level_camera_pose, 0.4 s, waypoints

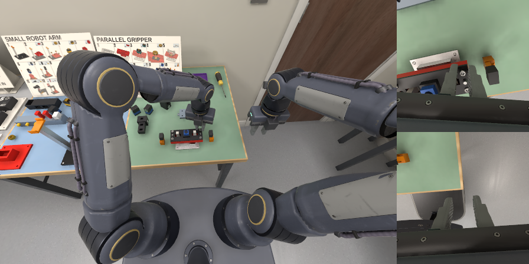R 221 498 313, 0 100 0, 100 0 7, 32. L 7 592 391, 0 100 0, 97 0 -24, 16. Base. Head -4 58. Camera 670, 0 85 53, 100 0 0
R555625328500600500600500507032 L502648348500600500597500476016 B500500500 E500500

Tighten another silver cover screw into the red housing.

R555624328500600500600500507032 L501648348500600500576500565016
